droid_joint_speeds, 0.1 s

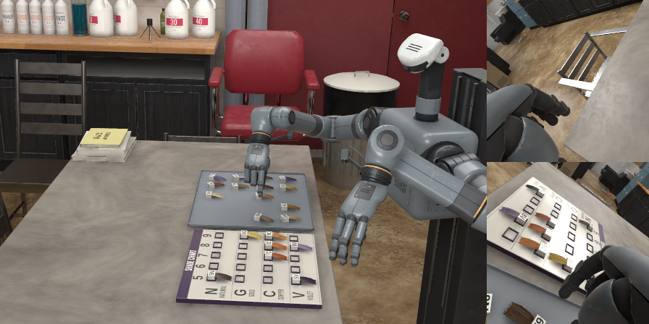R joints 6 69 2 133 92 -72 -18, 456 -220 861, 1 4 -100, 46 88 4, 22, tips 17 19 123, 26 73 125, 6 43 74, -13 40 67. L joints -11 82 35 134 64 -105 72, 434 443 1003, 0 0 -100, -71 -70 0, 96, tips 17 13 122, 29 -106 123, 6 -107 125, -18 -107 121. Torso joints 507. Base. Camera 944 1599 1633, -22 -91 -34, -97 22 2

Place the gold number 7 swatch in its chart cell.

[-0.63, -0.07, 0.78, -0.30, 0.47, -0.32, -0.88, 0.77, 0.000, 0.000, 0.000, 0.000, 0.000, 0.000, 0.000, 0.000, 0.000, 0.000, 0.000, 0.000, 0.00, -0.01, 0.00, 0.00, 0.00, 0.00, 0.00, 0.00, 0.000, 0.000, 0.000, 0.000, 0.000, 0.000, 0.000, 0.000, 0.000, 0.000, 0.000, 0.000, 0.001, 0.000, 0.000, 0.00]
